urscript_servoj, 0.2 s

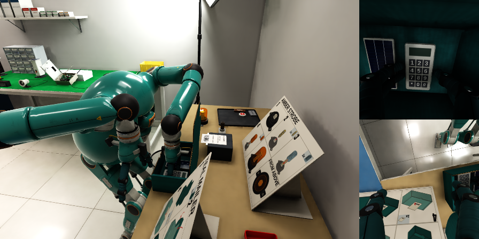R joints 108 125 -63 130 116 -93 -56, 328 -394 165, 0 0 -100, -1 100 0, 126, tips 0 -75 146, 12 74 147, -12 74 147. L joints 142 7 -99 79 -65 68 14, 369 -200 21, 0 1 -100, 17 -99 -1, 59, tips 0 39 146, 12 -38 147, -12 -38 147. Torso joints 363. Base. Camera 622 -780 615, -31 82 -48, 94 35 -2
servoj([1.8783, 2.1749, -1.0966, 2.2693, 2.0331, -1.6285, -0.9840]) # right
rq_move(0) # right
set_thumb([0.000, -0.075, 0.146]) # right
set_index([0.012, 0.074, 0.147]) # right
set_middle([-0.012, 0.074, 0.147]) # right
servoj([2.4699, 0.1173, -1.7240, 1.3731, -1.1290, 1.1896, 0.2359]) # left
rq_move(135) # left
set_thumb([0.000, 0.039, 0.146]) # left
set_index([0.012, -0.038, 0.147]) # left
set_middle([-0.012, -0.038, 0.147]) # left
set_torso([0.363])
set_base([0.000, 0.000, 0.0000])

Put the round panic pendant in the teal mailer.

servoj([1.8786, 2.1754, -1.0961, 2.2702, 2.0335, -1.6287, -0.9834]) # right
servoj([2.4975, 0.1372, -1.6971, 1.3782, -1.1079, 1.2214, 0.2306]) # left
rq_move(133) # left
set_thumb([0.000, 0.038, 0.146]) # left
set_index([0.012, -0.039, 0.147]) # left
set_middle([-0.012, -0.039, 0.147]) # left
set_base([0.000, 0.000, -0.0001])
